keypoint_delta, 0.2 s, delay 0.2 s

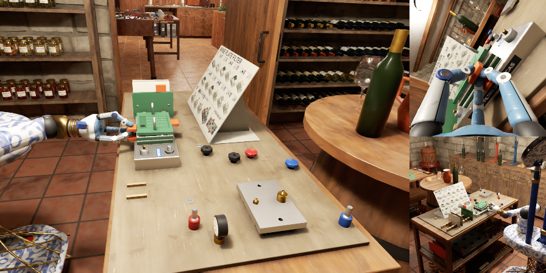R -220 391 806, 100 -1 1, 1 100 -1, 4, tips 0 -14 146, 3 6 145, -7 6 143. Base. Camera 479, 2 45 89, 100 -4 0

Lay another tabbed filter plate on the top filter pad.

R500500500500494500501506500t500497500i502502500m498502501 B500500500
